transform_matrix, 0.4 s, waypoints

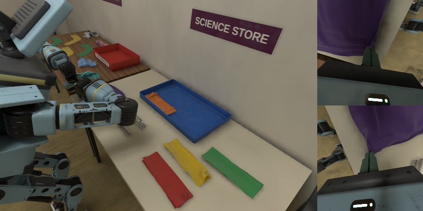R 369 -21 24, 14 4 -99, 99 0 14, 2. L 368 223 23, 13 -4 -99, -99 1 -13, 2. Base. Camera 105 -842 714, 53 58 -62, 75 -66 2
right matrix: -0.004 0.990 0.143 0.369 0.999 -0.002 0.039 -0.021 0.038 0.143 -0.989 0.024; gripper: 0.002
left matrix: -0.019 -0.991 0.129 0.368 -0.999 0.014 -0.044 0.223 0.042 -0.130 -0.991 0.023; gripper: 0.002
base: 0.000 0.000 0.000

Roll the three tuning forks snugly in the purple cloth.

right matrix: 0.014 0.992 0.125 0.365 0.999 -0.019 0.036 -0.031 0.038 0.125 -0.992 0.023; gripper: 0.003
left matrix: -0.027 -0.993 0.118 0.369 -0.999 0.022 -0.042 0.213 0.040 -0.119 -0.992 0.023; gripper: 0.003
